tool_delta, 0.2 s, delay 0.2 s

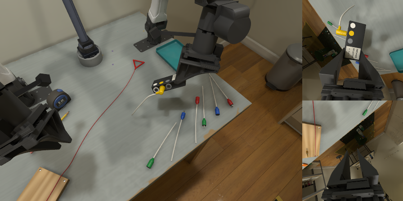R -184 379 146, 50 78 -38, 86 -38 35, 26. L 83 419 362, -14 92 -35, 19 38 91, 45. Camera 1390, 1 83 55, 100 -1 0

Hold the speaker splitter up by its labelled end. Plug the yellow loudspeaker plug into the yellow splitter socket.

R495500499 L470570463493495515490
